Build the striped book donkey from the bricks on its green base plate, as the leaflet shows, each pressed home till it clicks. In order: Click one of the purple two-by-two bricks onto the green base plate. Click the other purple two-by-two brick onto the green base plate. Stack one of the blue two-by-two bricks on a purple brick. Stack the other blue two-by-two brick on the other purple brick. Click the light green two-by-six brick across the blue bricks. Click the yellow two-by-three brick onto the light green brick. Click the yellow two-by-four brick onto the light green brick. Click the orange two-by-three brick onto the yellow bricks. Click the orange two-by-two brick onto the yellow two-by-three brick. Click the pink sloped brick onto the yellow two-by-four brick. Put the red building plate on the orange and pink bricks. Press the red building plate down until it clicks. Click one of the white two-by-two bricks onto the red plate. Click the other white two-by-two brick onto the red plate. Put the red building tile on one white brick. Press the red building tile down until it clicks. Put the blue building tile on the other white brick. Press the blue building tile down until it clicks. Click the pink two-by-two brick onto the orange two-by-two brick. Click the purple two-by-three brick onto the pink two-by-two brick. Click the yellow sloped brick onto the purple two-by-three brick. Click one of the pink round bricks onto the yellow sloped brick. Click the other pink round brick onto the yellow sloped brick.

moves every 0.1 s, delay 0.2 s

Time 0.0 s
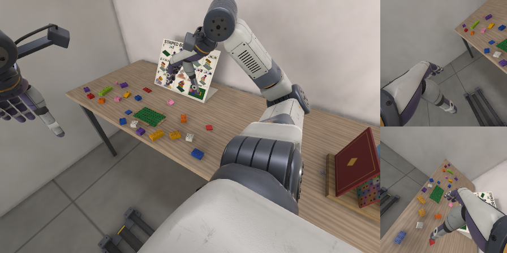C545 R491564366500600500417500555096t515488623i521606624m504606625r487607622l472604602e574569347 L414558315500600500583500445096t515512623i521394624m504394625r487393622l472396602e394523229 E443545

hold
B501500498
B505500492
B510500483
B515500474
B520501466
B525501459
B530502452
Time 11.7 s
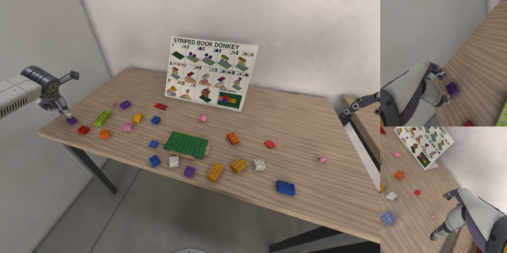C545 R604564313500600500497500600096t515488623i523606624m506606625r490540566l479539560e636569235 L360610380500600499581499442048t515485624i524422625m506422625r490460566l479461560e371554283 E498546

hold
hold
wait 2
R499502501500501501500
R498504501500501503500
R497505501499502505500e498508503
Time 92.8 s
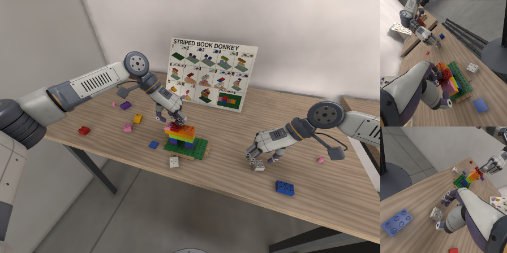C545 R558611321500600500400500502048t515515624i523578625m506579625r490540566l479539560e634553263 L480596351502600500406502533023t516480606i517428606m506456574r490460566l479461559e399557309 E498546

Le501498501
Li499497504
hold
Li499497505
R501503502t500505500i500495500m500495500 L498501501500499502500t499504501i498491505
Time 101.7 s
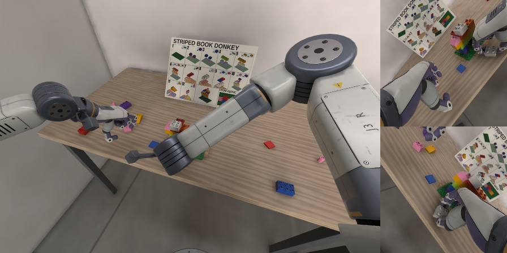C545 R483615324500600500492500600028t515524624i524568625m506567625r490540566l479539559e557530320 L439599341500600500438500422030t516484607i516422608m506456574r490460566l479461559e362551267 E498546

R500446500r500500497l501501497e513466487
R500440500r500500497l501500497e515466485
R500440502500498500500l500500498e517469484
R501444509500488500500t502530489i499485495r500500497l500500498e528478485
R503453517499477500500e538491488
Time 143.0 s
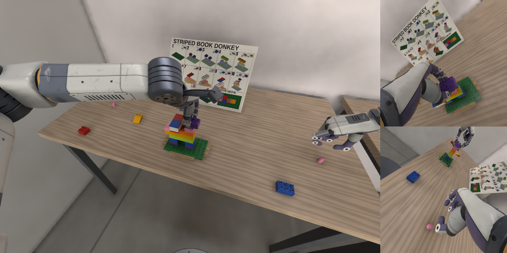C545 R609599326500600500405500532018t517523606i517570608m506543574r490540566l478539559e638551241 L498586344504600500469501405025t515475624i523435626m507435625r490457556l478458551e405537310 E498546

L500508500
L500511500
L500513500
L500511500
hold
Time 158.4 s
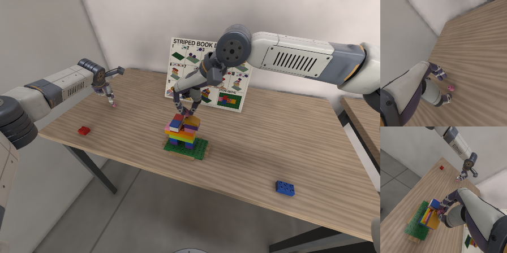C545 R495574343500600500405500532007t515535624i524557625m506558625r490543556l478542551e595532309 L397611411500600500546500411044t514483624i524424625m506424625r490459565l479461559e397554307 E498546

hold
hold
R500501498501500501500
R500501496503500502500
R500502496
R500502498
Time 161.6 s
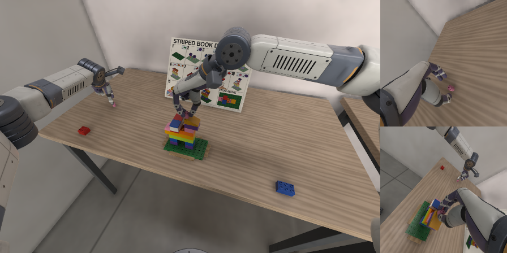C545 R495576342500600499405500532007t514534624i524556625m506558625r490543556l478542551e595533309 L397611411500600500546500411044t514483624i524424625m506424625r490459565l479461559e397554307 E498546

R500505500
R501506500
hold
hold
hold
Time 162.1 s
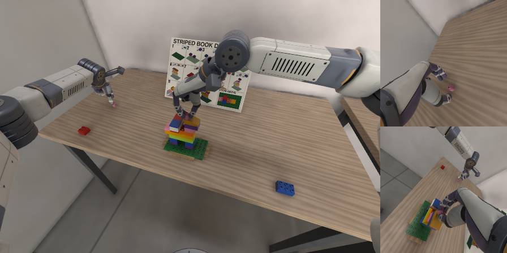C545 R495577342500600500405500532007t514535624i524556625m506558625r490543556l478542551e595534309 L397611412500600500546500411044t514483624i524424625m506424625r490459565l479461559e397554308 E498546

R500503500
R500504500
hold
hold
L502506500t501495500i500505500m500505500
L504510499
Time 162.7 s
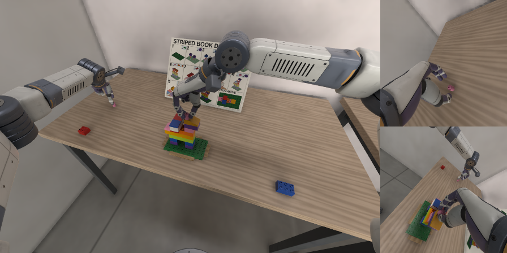C545 R495577342500600500405500532007t514534624i524556625m506557625r490543556l478542551e595534309 L397611412500600500546500411044t514483624i524424625m506424625r490459565l479461559e397554308 E498546

L503514499i500505500m500505500
L501513500t500497500i500505500m500505500
L500509500t500497500i500505500m500505500
Lt500497500i500505500m500505500
Rt502512496 Lt500497500i500505500m500505500
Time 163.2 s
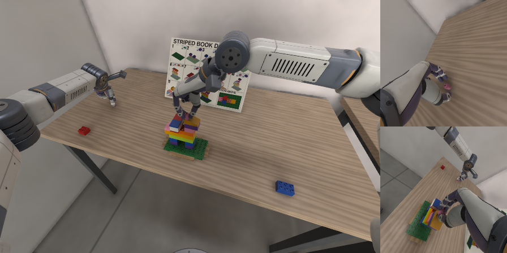C545 R495577342500600500405500532007t514534624i524556625m506557625r490543556l478542551e595534309 L398616411500600500546500411030t515477624i524432625m506432625r490459565l479461559e397556308 E498546

Lt500497500i500505500m500505500
Lt500496500i500505500m500505500
Lt500496500i500505500m500505500
Lt500496500i500505500m500505500
Lt499496500i500505500m500505500
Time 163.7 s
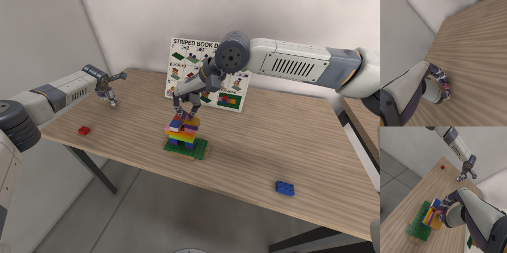C545 R495577342500600500405500532007t514534624i524556625m506557625r490543556l478542551e595534309 L398617411500600500546500411017t516472624i524440625m506440625r490459565l479461559e397556308 E498546

Lt499496500i500505500m500505500
Lt500496500i500506500m500505500
Lt500499500m500501499
Lt500495499i499502499m500503498
Lt501490497i498502498m500504497r500500498l500500498
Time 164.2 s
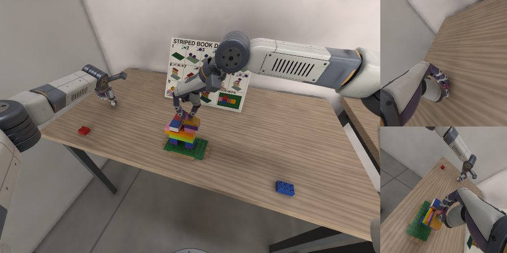C545 R495577342500600500405500532007t514534624i524556625m506557625r490543556l478542551e595534309 L398616411500600500546500411009t515470625i525446626m506445626r490459565l479461559e397556308 E498546

Lm500504498r500500497l501500497
Lt501491498
R500502501t501506498i499498499m500497499 L501492500t500493498i499504499r499500497l501499497e499491500
R500500500t499500500i500499500m500499500 L502476499r499500497
Rt500498500i500502500m500502500 L510460495500499500500t500492498l500500498
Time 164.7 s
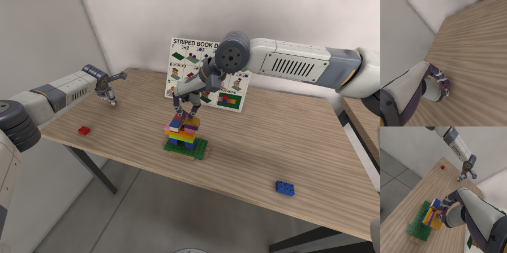C545 R495577342500600500405500532007t514534624i524556625m506557625r490543556l478542551e595534309 L398616411500600500546500411008t515468624i523445625m506444625r491459563l479461557e397555307 E498546

R501500500t500496500i500504500m500505500 L522452487500497500500t500493498r500499497l500500498
R502492500t500490500i500511500m500512500r500499502l500499501e501494498 L533452479500495500500
R504477500t501481500i500520500m500521500r500500504l501498505e503487495 L542455473500495500500t501491497i499504498m500505498r500499497l500499498
R517470501t501485500i500519500m500517500r500499504l500499503 L547461470499495500500t501489497i499505498l500499498
R538474502i500512500m500509500r500499503l501498505 L550466468499495499500m499506498r500499498e502476498
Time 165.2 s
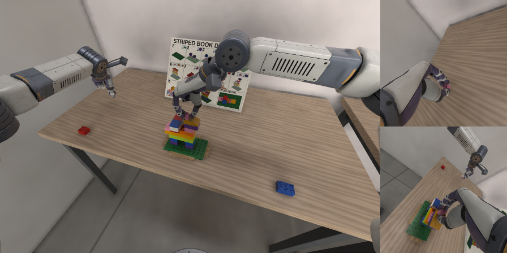C545 R495573342500600500405500532031t514523624i524568625m506570625r490542558l478541553e596531308 L410593403500600501551501414008t515468624i523446626m506444625r490458558l479460553e392542303 E498546

R556485503r500497504l500500503 L553470467499494499500m499506497l500499499e506478500
R565494504r500498504 L556473466499494500500r500499499e511480503
R565502504l500500502 L555476466499495500500e515482505
R565509504r500500502 L555478465499495500500e519482507
R560515503500499500500r500500502 L555481465499495500500e523484509
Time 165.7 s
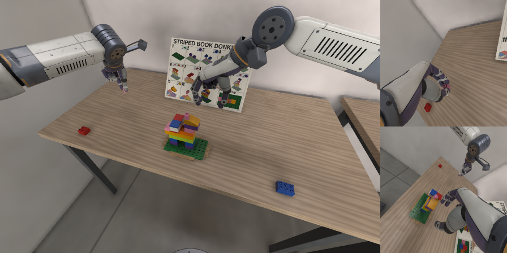C545 R522566343500600500405500532051t515514624i524579625m506579625r490540564l478540558e613534295 L437578386500600501559501419007t515468624i524446625m506445625r490457556l478458551e395532303 E498546

R555521503l501500501 L557482465499495500500e528485511
R543525503 L557484465499495500500e532485511
R527526502l501499501 L557486465499494500500e537483511
R514521501 L558488464499494500500e543472506
L559490463499494499500e549458498
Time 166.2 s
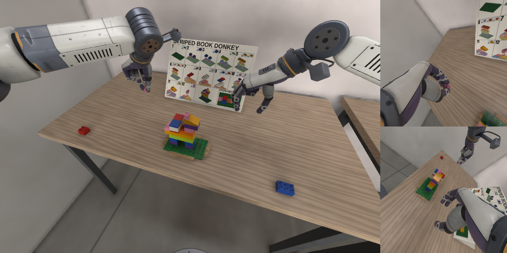C545 R546575345499600500405500531051t515514624i524579625m506579625r490540566l479540559e625543281 L463569369500600501565501424007t515468624i524446625m506445625r490457556l478458551e409523308 E498546

L557494464499494500500e551461495
L554497465499494500500e550477498
L543506472499495500500e540493502
L527515483499496499500
L513518492
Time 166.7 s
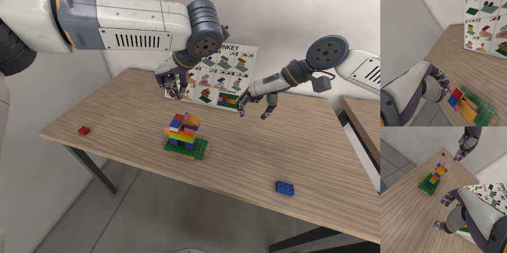C545 R548579345500600500405500531051t515514624i524579625m506579625r490540566l479539560e626544280 L493566350500600501574501433007t515468624i524446625m506445625r490457556l478458551e433509308 E498546

L505515497t499493498i500503499m500503499
L501510500
L500507500
L500505500i499503499m500504498
L500503500
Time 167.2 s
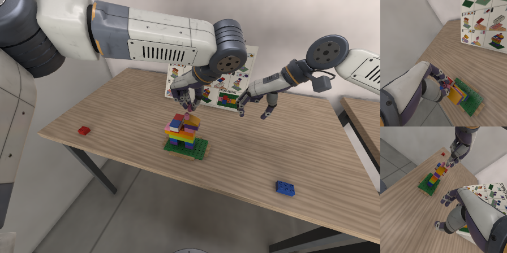C545 R549579345500600500405500531051t515514624i524579625m506579625r490540566l479539560e626544280 L497573348500600500575500434008t515468624i524446625m506444626r490457556l478458551e437512310 E498546

L500502500
hold
hold
hold
L498501498501500502500
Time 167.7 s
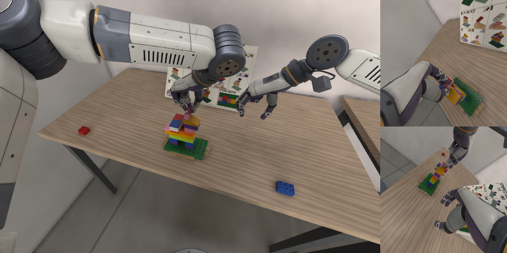C545 R548579345500600500405500531051t515514624i524579625m506579625r490540566l479539560e626544280 L497574347500600500575500434008t514468624i524446625m506444626r490457556l478458551e437513310 E498546

L496502496501500503500
L497502497501500502500
L499502499
hold
L500502500
L500502500
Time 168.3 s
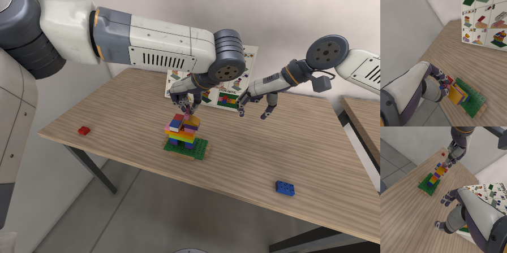C545 R549579345500600500405500531051t515514624i524579625m506579625r490540566l479539560e626544280 L496575346498600501575502434008t514468624i524446625m506444626r490457556l478458551e437512310 E498546

L500504500
L500505500
L500505500
R500501500 L500505500t501492498m500505498
L500505500t501491497i499504498m500506497
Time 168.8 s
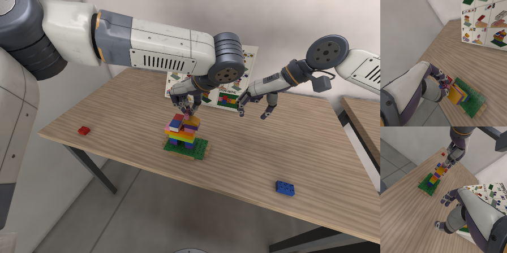C545 R548579345500600500405500531051t515514624i524579625m506579625r490540566l479539560e626544280 L496576347498600501575503434008t514468624i524446625m506444626r490457556l478458551e437513310 E498546

Lt501490497i499505498
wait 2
L500501500t500495499i499502499m500503499
L500500500t499500500i499500500m500500501
L500500500500500500500t500502500i500498500m500498500
L500497500t500504500i500496500m500496500
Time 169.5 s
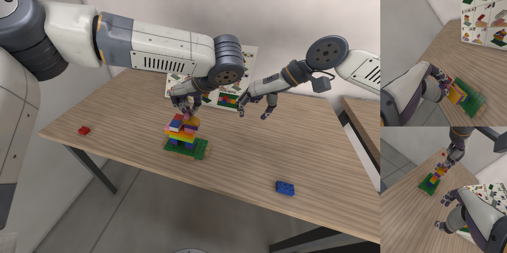C545 R549579345500600500405500531051t515514624i524579625m506579625r490540566l479539560e626544280 L496577347498600501575503434009t514469624i524445625m506443626r490457556l478458551e437513310 E498546

L499483499t500510500i501487500m500487499r500501502l500501501
L496466495t500522500i500476500m500477499r500503503l500500503e496475486
L487454482t500516500i499481500m500481500r500502506l500501504e487461476
L478454468500500499500i499486500m500487500r500501504e477454466
L470464457499500499500r500500503l501502504e468461465
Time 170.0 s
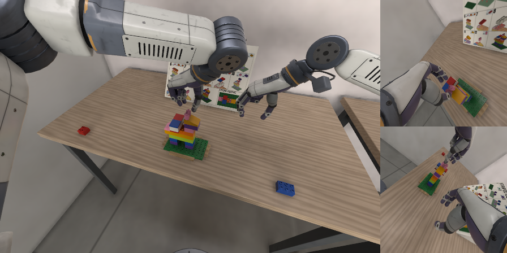C545 R548579345500600500405500531051t515514624i524579625m506579625r490540566l479539560e626544280 L493565343498600501575503434049t514487624i524424625m506422625r490460559l478459554e434504305 E498546

L467477454499500499500m500498500r500500502e466466462
L472494461498500499500t501500500r500500502l501501503e472479471
L481506473r500500502e481491484
L491508486r500500502l500500502
Lr500500502
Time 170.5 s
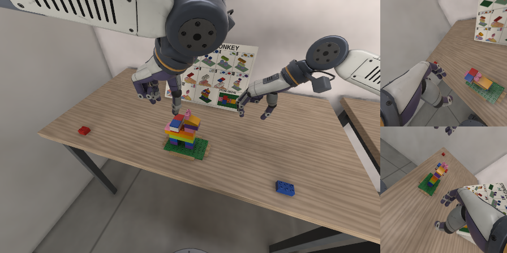C545 R549579345500600500405500531051t515514624i524579625m506579625r490540566l479539560e626544280 L479556323500600500575500434056t515489624i524418625m506418625r490460564l479461559e420490290 E498546

hold
L500500500
hold
hold
hold
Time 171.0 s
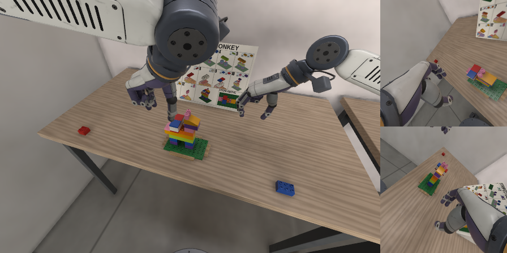C545 R549579345500600500405500531051t515514624i524579625m506579625r490540566l479539560e626544280 L479557323500600500575500434056t515489624i524418625m506418625r490460566l478461560e419490289 E498546

hold
hold
hold
hold
hold
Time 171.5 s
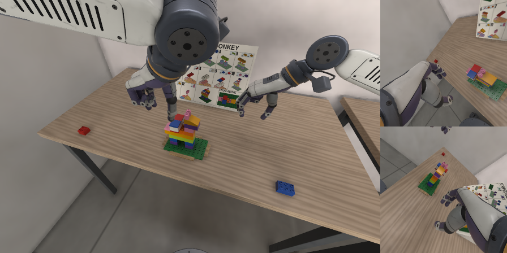C545 R549579345500600500405500531051t515514624i524579625m506579625r490540566l479539560e626544280 L479557323500600500575500434056t515489624i524418625m506418625r490460566l478461560e419490289 E498546

done
